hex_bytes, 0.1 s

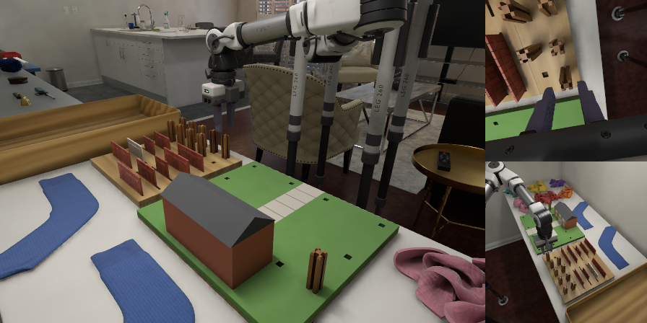R -50 286 825, 0 100 0, 73 0 68, 32. Base. Camera 406, 0 43 90, 100 0 0

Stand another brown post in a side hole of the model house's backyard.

802800827800800800B55800800800
